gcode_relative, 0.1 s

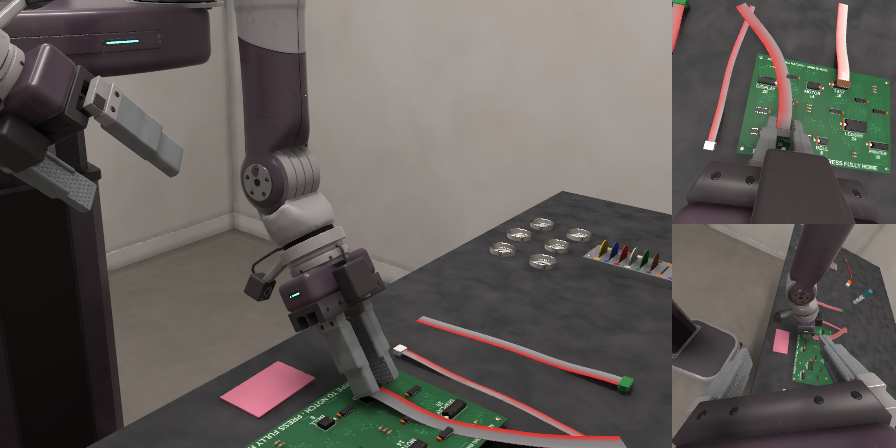R 416 -53 251, -4 73 -68, 79 44 43, 94. L 532 140 34, 56 10 -82, 18 -98 0, 22. Camera 973 -277 423, -72 60 -35, 63 77 2

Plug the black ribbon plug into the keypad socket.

T2 G91 G1 X0.0 Y0.0 Z0.0 A0.0 B0.0 C0.0 S0.0
